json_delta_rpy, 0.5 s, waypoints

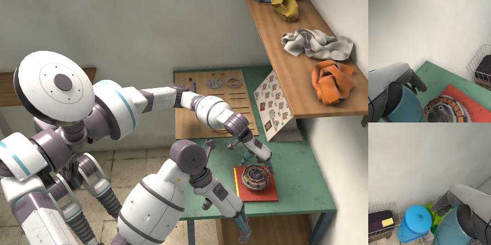R 686 100 458, 0 1 -100, 100 0 0, 119, tips 21 -14 152, 30 130 154, 6 130 155. L 544 565 132, 1 0 -100, -93 -37 -1, 82, tips 21 12 152, 21 -126 154, 8 -55 90. Base. Camera 959 -336 1351, -50 52 -69, 75 66 -4

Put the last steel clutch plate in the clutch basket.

{"right": {"position": {"x": 0.1, "y": 0.0, "z": 0.0}, "thumb": {"thumb_x": -0.1, "thumb_y": 0.0, "thumb_z": 0.0}}, "left": {"position": {"x": -1.8, "y": 2.8, "z": 10.5}, "rotation": {"roll": 0.0, "pitch": 0.1, "yaw": 0.0}, "thumb": {"thumb_x": 0.2, "thumb_y": 0.8, "thumb_z": -0.1}, "index": {"index_x": 0.0, "index_y": -1.2, "index_z": -0.4}, "middle": {"middle_x": 0.0, "middle_y": 0.0, "middle_z": 3.0}}, "base": {"forward": 0.1, "left": 0.0, "turn_left": 0.0}}
